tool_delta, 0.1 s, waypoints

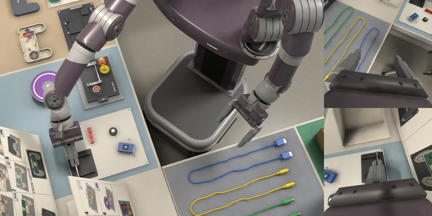R -219 1489 457, 23 70 -68, -95 0 -32, 3. L 276 1416 539, -51 74 -43, -59 7 81, 94. Base. Camera 1521, 4 92 40, 100 -4 0

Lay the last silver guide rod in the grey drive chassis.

R509499489500500500498 L499500499500500500500 B501500500
